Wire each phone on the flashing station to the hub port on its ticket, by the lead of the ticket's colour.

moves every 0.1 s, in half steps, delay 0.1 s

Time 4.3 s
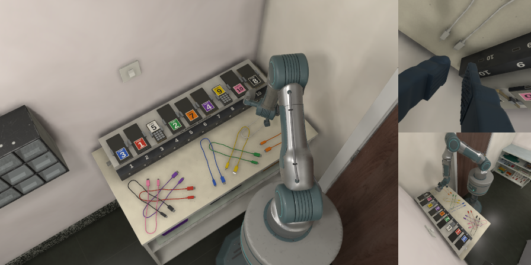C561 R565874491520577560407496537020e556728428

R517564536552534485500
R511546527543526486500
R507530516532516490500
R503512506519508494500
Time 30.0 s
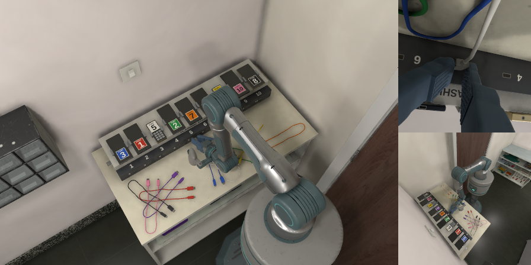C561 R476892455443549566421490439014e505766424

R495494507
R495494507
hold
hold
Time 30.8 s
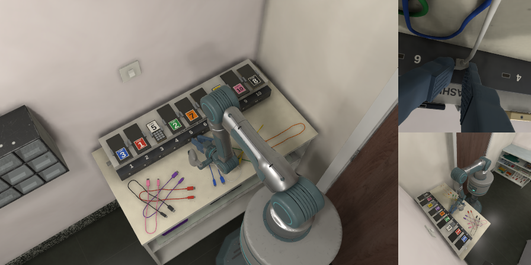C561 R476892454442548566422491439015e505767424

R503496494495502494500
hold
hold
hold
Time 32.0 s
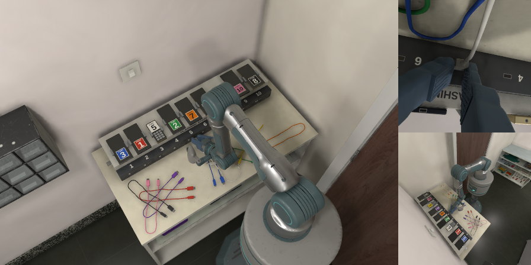C561 R476892455445555563421489440015e505761424

R494498501
R495496506
R495496510500500502500
R493496513500500504500
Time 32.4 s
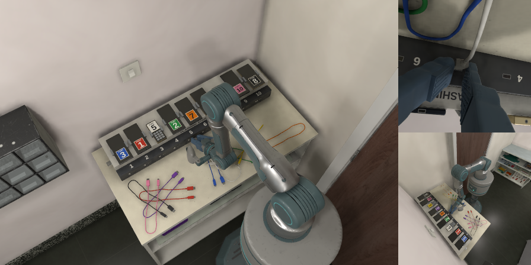C561 R476892455445556563420489441015e505761423

R490496517499498506500
R488496521500498506500
R485496525500500506500
R481496530
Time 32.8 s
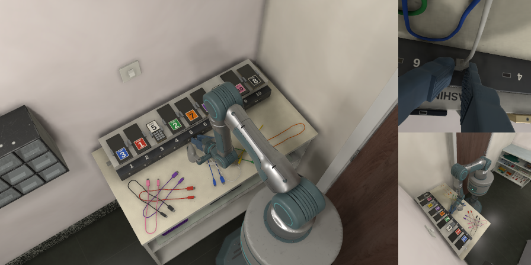C561 R476892455444556561421485441014e506761424

R476496534512498494500
R474496538518498484500
R472494537513498495500
R472492537502498513500
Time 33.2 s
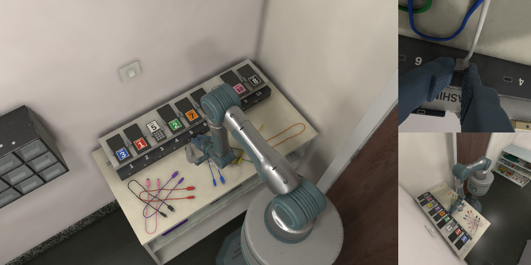C561 R476892455450559563419494441015e504759422

hold
R480500535507496506500
R492502515
R495502509
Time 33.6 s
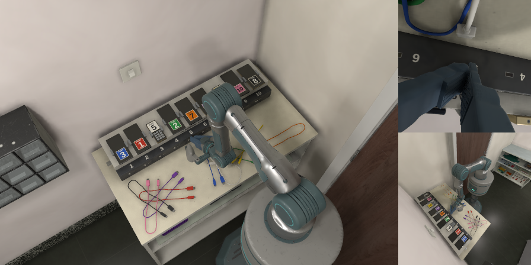C561 R475891456445556563421490440000e505760423

hold
R497502510
hold
R502498498500500500500
hold
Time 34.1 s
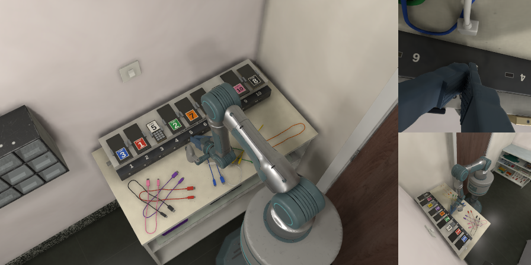C561 R475891456445555563421490440000e505761423

hold
hold
R500496498
R500496498500500500522
hold
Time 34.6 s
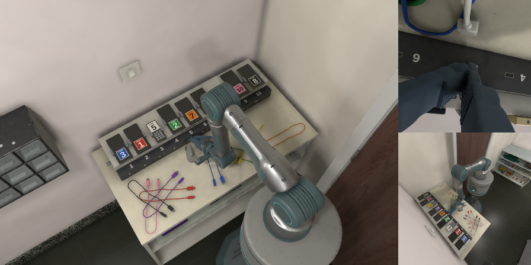C561 R475891456445555563421490440000e505761423

hold
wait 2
R500498498
hold
R505490495
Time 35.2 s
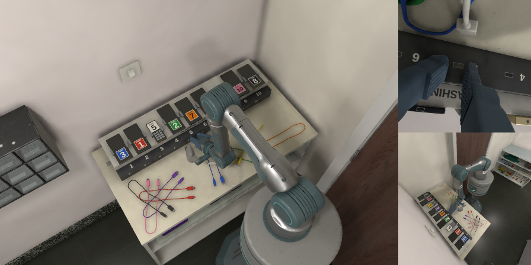C561 R475891456445555563421490440022e505760423

R511480494
R518466488
R525458483
R523462483
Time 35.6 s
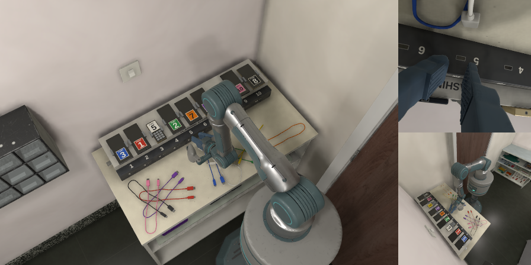C561 R477887455445555563421490440022e506757423

R518474486
R511486492
hold
hold
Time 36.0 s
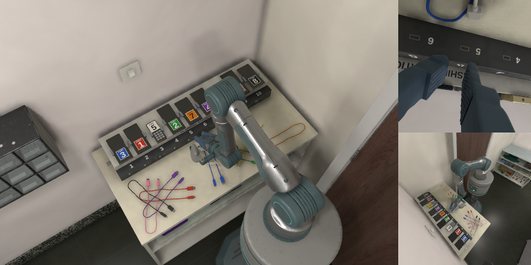C561 R480882452445555563421490440022e508752423

hold
R508494489494500487500
R515488478488500474500
R522480467479498463500
R528478458471498458496
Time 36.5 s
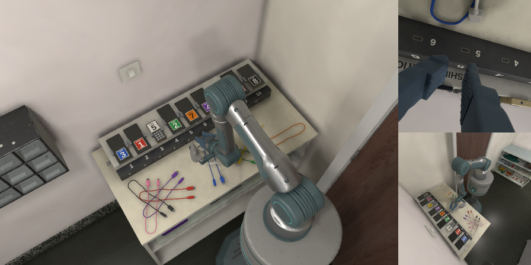C561 R482881451450562561420495440022e508746420

R533474455468498458500
R534472453465500461500
R534472453460500464500
R532472451457502468500
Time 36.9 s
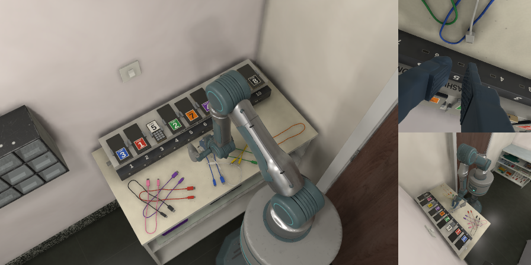C561 R488877442471584545421505439018e510727409

R530472450454504474500
R530470449450506479500
R530470450447506483500
R530470453445506487500
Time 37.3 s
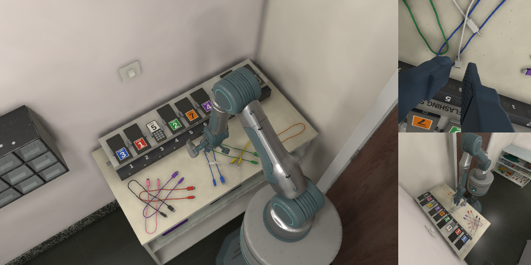C561 R494871432489598516420501440018e516715403

R524474458452508491500
R517478470464506496500
R509488482479504499500
hold
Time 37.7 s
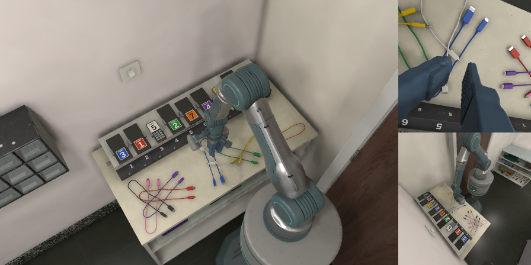C561 R498866424496599485417488446018e521713404

R501498498498500499500
R501498498
hold
R500500500500500500503
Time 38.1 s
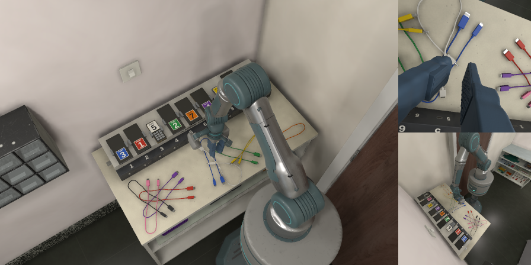C561 R499866424496598481417486447018e522714405

R498506508497496501500
R492516518494492499500
R482532534489486498500
R473544547487482499500
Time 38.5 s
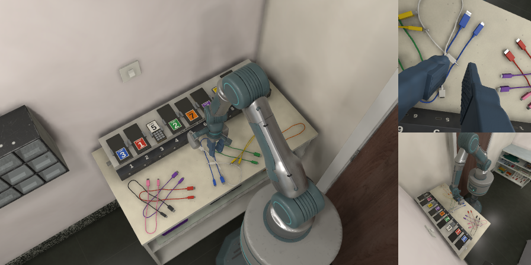C561 R498868425497598479418485445021e521716407

R469556559483478496500
R467560565482476497500
R468558561484478495500
R475548552487480497500
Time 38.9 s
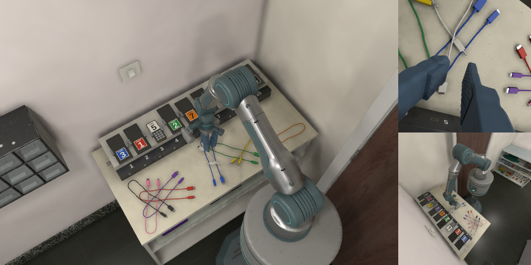C561 R491879437503594467427480435021e515734418

R481534536491486498500
R488522524496490499500
R494510511499496499500
hold
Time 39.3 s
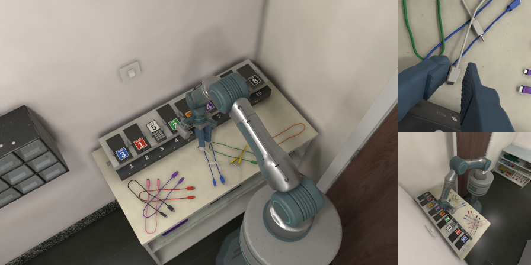C561 R487887446509591460434476429021e512750424

hold
hold
R499510496
R497526491
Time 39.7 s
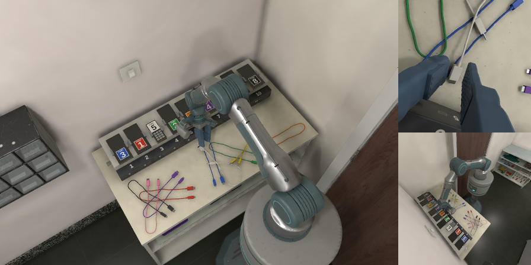C561 R487888446510591460434476429021e511751424

R495542486499500499500
R492548486
R493542490
R499528496
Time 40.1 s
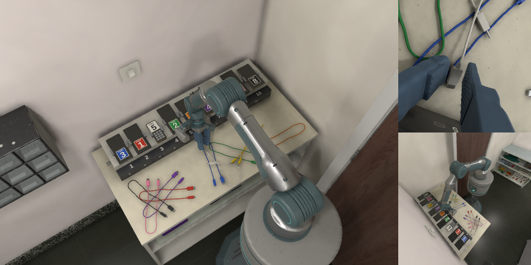C561 R486896444510591459434476429021e509757425

R501514499
R503506500
R503502500
hold
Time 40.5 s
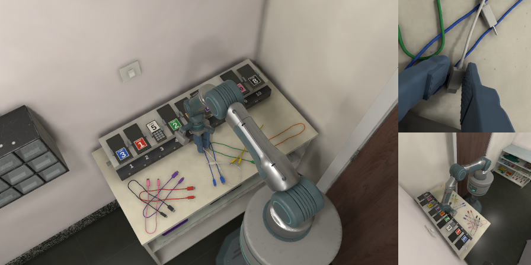C561 R485900444510591460434476429021e508761426

hold
R500498497500500500496
hold
hold
hold
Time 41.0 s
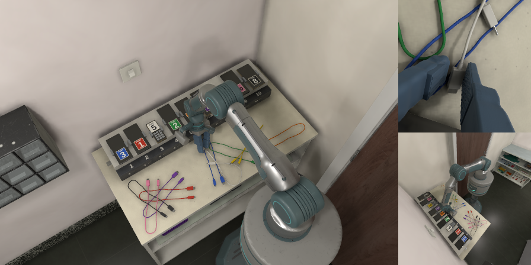C561 R485900444510591460434476429019e508761426

R501500499500500500495
hold
hold
hold
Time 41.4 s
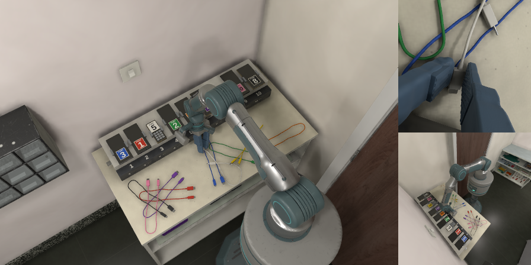C561 R485900444510591460434476429015e508761426

R501500499500500500492
R501500499500500500492
R501500499500500500493
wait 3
R501498499
R501494499
R501486499
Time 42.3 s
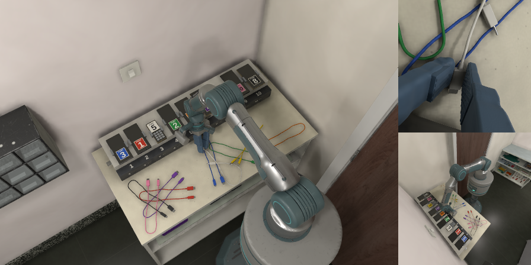C561 R485900444510591459434476429014e508762426

R503478497
R503472497
R501468499
R501474499
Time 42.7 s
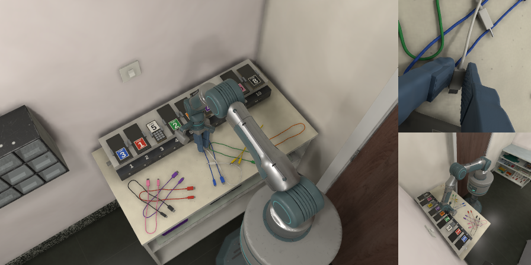C561 R486897444510591460434476429014e509758425

hold
R500496497
hold
hold
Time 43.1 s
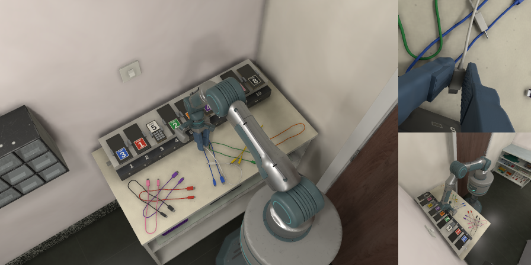C561 R486894444510591459434476429014e509756425

R499486499504508507500
R496476499510516516500
R489478500518526527500
R482494502524534533500
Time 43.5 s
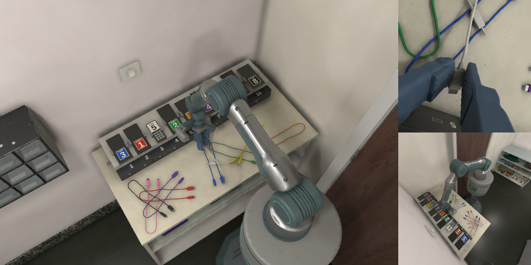C561 R485892444504592462431475432014e511751424

R476514516526536535500
R475526531524532528500
R479520534515520517500
R483508527508508507500
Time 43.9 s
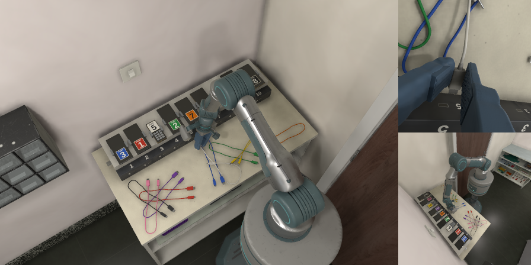C561 R480894447477595480423469444014e516745425

R491498513
hold
hold
hold
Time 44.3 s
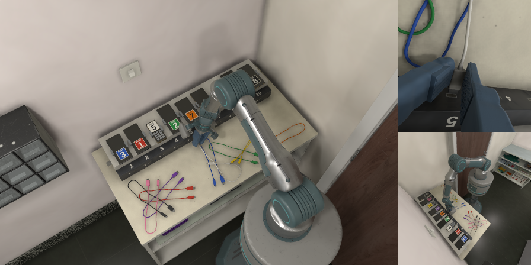C561 R478895451473595484422469446014e516747425

R497500501499502502500
R496500503498504504500
R496498505497504505500
R496496505497502507500
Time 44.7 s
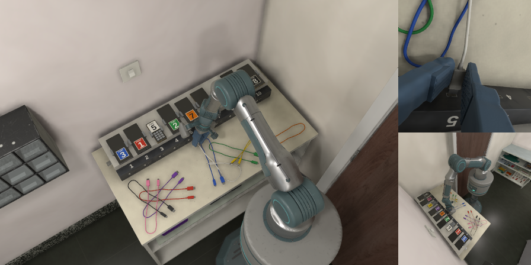C561 R477896451472595484421468447014e516747426

R496496505495500506500
R497498507
R493498510498500504500
R493498512
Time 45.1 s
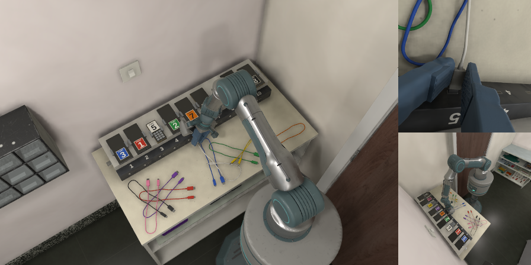C561 R477895452468593481422463449014e518749427

R488498517500500504500
R486498522
R484498528504500502500
R480498531505500498500
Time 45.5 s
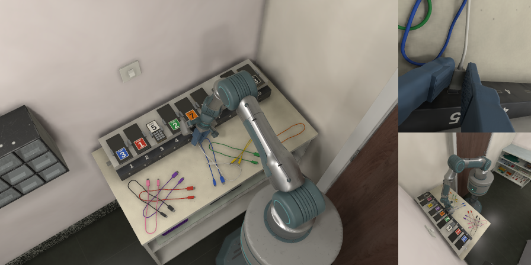C561 R477895452468592479423462450014e518750428

R480498531509500495500
R480498531511500496500
R483500528510500498500
R493502516
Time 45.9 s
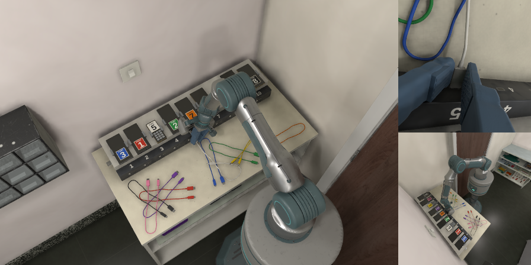C561 R475895454472594481421466449015e516750427

R496500509
R502500501
R504500495
R505498494
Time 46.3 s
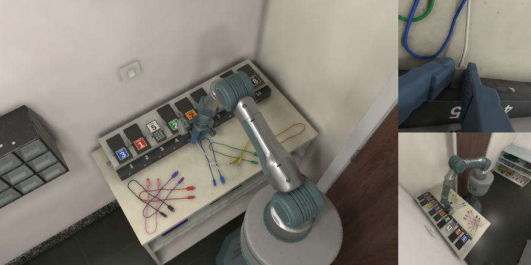C561 R475895454472594483421467448014e516749426

hold
R505498494
hold
hold
R505498494500500500510
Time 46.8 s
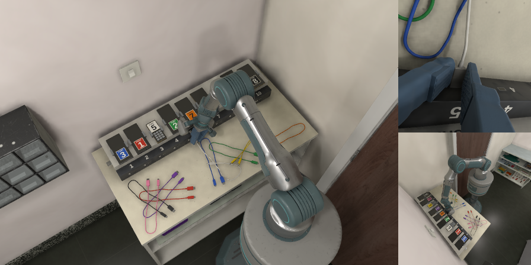C561 R476896454471594484421467448014e516748426

R503498493500500500507
hold
hold
hold
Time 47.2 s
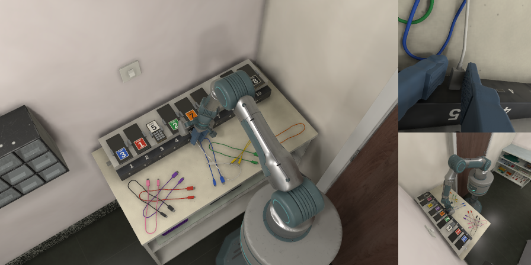C561 R476895453471594484421467448022e516748426

hold
R505492498504496495500
R513480500510490492500
R530466508520482485500
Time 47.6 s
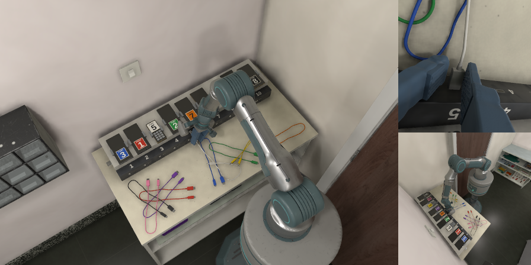C561 R476895453473595485422470446022e516748426

R550458521533474479500
R569460544541472478495
R582472554542472483500
R586492559540472487500
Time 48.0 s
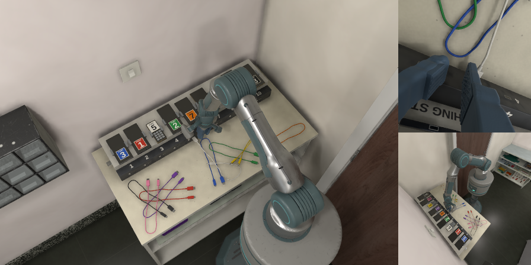C561 R487888459487599504431494428018e516738421

R592508561537472492500
R591514555533474496500
R588516545531478499500
R576512533526478501500
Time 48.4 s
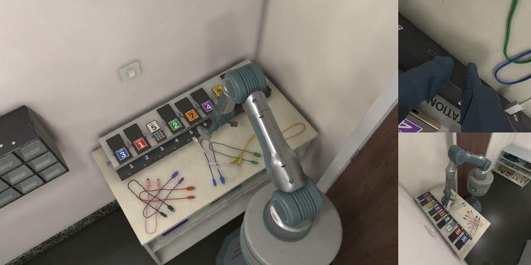C561 R504889471488596526446516418017e524736424

R555510518520478506500
R530506501517476515500
R514504483513474521500
R501498465507474527500
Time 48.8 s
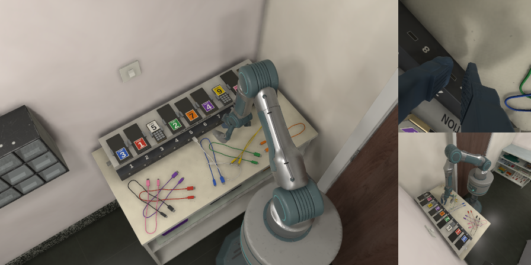C561 R514892474475590536458524412017e535739430

R490494447500474533500
R482490428493472537500
R476484410486470540500
R475476396482470544500
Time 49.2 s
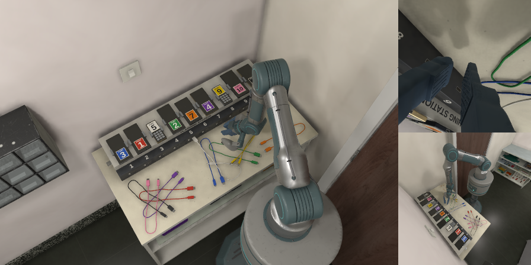C561 R511890462449581528471514405017e545742434

R477472385475472546500
R481476387472470545500
R485488397469468546500
R491502421474472539500
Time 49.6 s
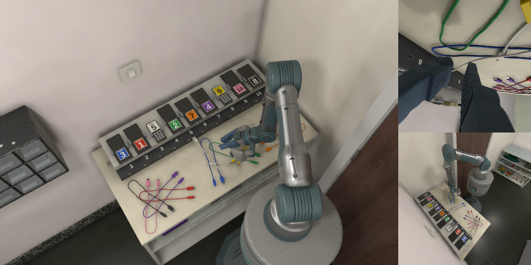C561 R507885440423564502490492401017e556747438

R499516451481478528500
R502516477489486515500
R502510491
R500502497
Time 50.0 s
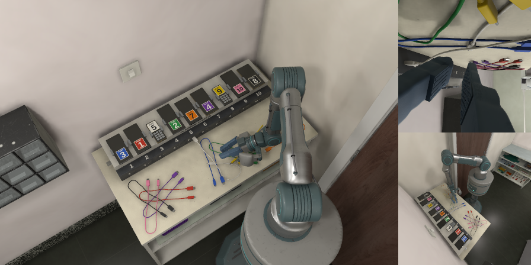C561 R507888432414548484506479402017e563760442

R499498497500500500500
hold
hold
R492506490504500501500
R485516478506500502503
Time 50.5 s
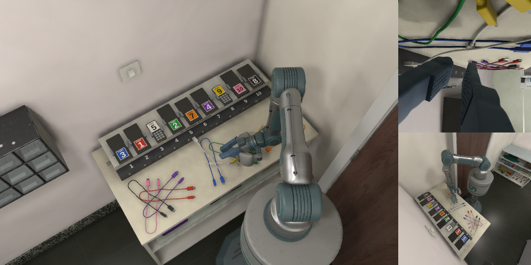C561 R507888432414548484506479402017e563761442

R479526471506500502500
R481532472505500503500
R481530482
R483524490
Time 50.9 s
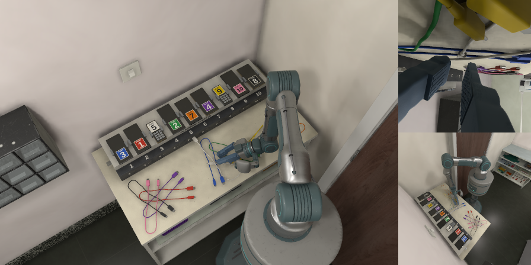C561 R503894426413547486507482402020e560767443

R476512496
R468504497
R462498496
R460498494
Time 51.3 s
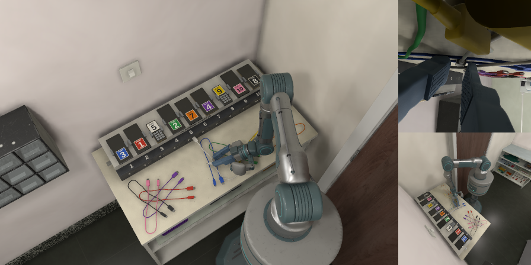C561 R497897426413547486507483402019e555771443

R461498493
R464498492
R464498489
R465496487
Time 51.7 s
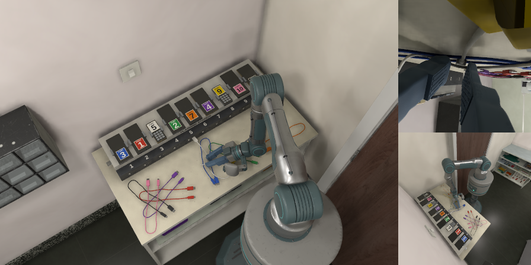C561 R490897425413547486507483402020e546771442

R469490488
R477482491
R500468497
R525460506502500501497
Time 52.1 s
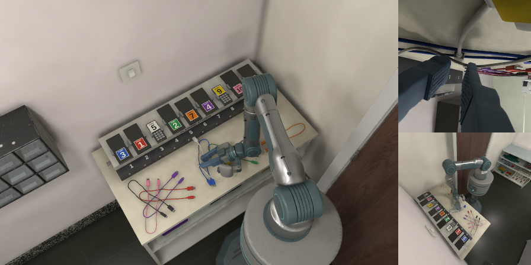C561 R484894423413547486507483402020e539769441

R554466517
R570480523500500500500
R574488527
R570488526
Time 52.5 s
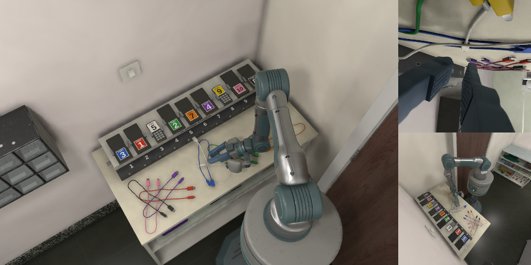C561 R495889427413547486506483402017e550763442

R555490519
R536492511
R517496504
hold
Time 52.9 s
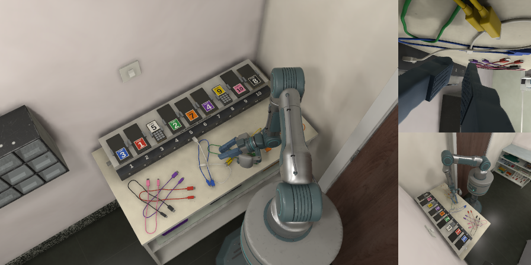C561 R506887431413547486506483402017e562761442

hold
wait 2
R491492496501498498500
R477486494503496495500
R456488489503492492500
